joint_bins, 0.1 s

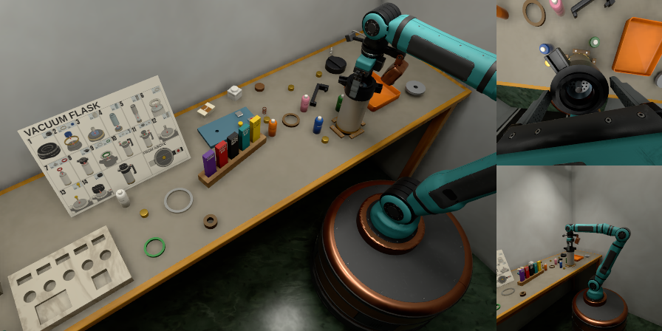R joints -14 -28 120 0 88 166, 365 74 209, 1 0 -100, 46 -89 0, 110. Camera -294 839 1017, 53 -28 -80, -46 -89 1

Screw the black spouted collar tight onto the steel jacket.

129 128 125 128 131 127 255
